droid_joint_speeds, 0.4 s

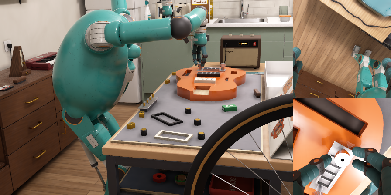R joints 112 34 -69 89 94 -95 -34, 477 28 948, 1 0 -100, -40 91 0, 33, tips 0 -26 145, 12 24 147, -12 24 147. L joints 74 139 -48 122 -54 85 -57, 289 452 1055, 0 0 -100, 34 -94 0, 126, tips 0 75 145, 12 -74 147, -12 -74 147. Torso joints 421. Base. Camera 468 -1771 1324, -14 95 -29, 99 13 -4

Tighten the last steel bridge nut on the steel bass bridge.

[-0.02, -0.02, 0.04, -0.01, -0.03, -0.04, -2.20, 0.78, 0.000, 0.011, 0.001, 0.000, -0.013, 0.000, 0.000, -0.013, 0.000, 0.00, 0.00, 0.00, 0.00, 0.00, 0.00, 0.00, 0.00, 0.000, 0.000, 0.000, 0.000, 0.000, 0.000, 0.000, 0.000, 0.000, 0.001, 0.000, 0.000, 0.000]
